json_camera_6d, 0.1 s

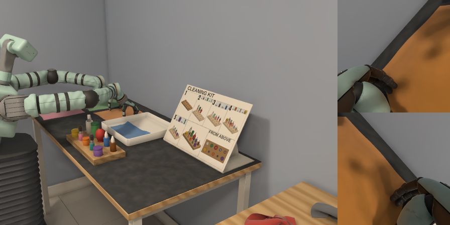R -227 23 1960, 0 95 31, 82 -18 55, 50, tips 13 8 104, 18 70 105, 4 71 105. L -340 -28 2113, 0 95 32, -82 18 -55, 50, tips 13 -8 104, 18 -71 105, 3 -71 105. Base. Camera 1461, 0 -95 -32
{"right": {"position": [-0.227, 0.023, 1.960], "rotation": [-0.575, -0.260, 0.775, 0.818, -0.178, 0.547], "gripper": 0.050, "thumb": [0.013, 0.008, 0.104], "index": [0.018, 0.070, 0.105], "middle": [0.004, 0.071, 0.105]}, "left": {"position": [-0.340, -0.028, 2.113], "rotation": [0.573, 0.261, -0.776, -0.819, 0.178, -0.545], "gripper": 0.050, "thumb": [0.013, -0.008, 0.104], "index": [0.018, -0.071, 0.105], "middle": [0.003, -0.071, 0.105]}, "base": [0.000, 0.000, 0.000]}

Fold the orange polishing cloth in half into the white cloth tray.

{"right": {"position": [-0.227, 0.025, 1.961], "rotation": [-0.575, -0.260, 0.775, 0.818, -0.177, 0.547], "gripper": 0.050, "thumb": [0.013, 0.008, 0.104], "index": [0.018, 0.071, 0.105], "middle": [0.004, 0.071, 0.105]}, "left": {"position": [-0.340, -0.026, 2.114], "rotation": [0.573, 0.261, -0.777, -0.819, 0.179, -0.545], "gripper": 0.050, "thumb": [0.013, -0.008, 0.104], "index": [0.018, -0.071, 0.105], "middle": [0.003, -0.071, 0.105]}, "base": [0.000, 0.000, 0.000]}
